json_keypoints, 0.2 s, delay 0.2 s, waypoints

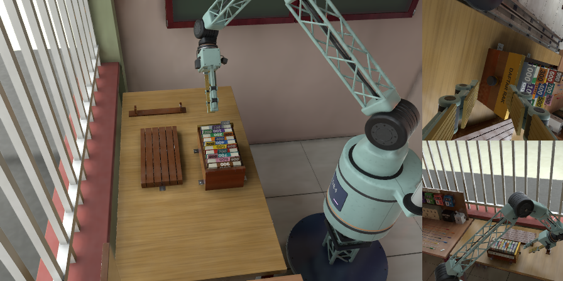R 591 -396 132, 0 71 -71, -11 70 71, 50. Base. Camera 798 876 1156, -12 -71 -69, -99 14 2
{"arm": {"points": [590.8, -481.0, 217.0, 594.5, -420.5, 107.7, 587.1, -371.4, 157.1]}, "base": [0.0, 0.0, 0.000]}

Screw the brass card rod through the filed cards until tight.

{"done": true}
